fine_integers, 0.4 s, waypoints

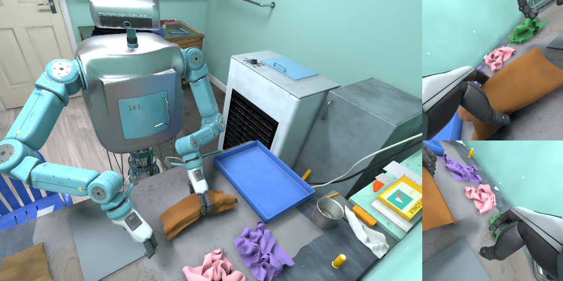R 568 -182 97, -1 0 -100, 94 34 -1, 45, tips 15 17 124, 21 77 125, 4 77 125. L 495 56 54, 16 0 -99, -99 2 -16, 81, tips 15 0 124, 21 -95 125, 4 -96 125. Base. Camera 945 -253 814, -62 46 -64, 53 84 9
56841,-18195,9704,-18033,-25679,100,4506,1493,1672,12434,2088,7669,12533,416,7688,12514,49488,5631,5414,-21169,21546,-1686,8089,1534,40,12392,2094,-9538,12504,411,-9562,12476,0,0,0

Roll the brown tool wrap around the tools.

56841,-18196,9709,-18032,-25678,96,4551,1508,1640,12437,2084,7692,12535,416,7775,12518,48998,5400,3202,-21645,21700,-1095,6595,1618,-1950,12400,2123,-8303,12606,436,-8931,12481,-16,-3,0
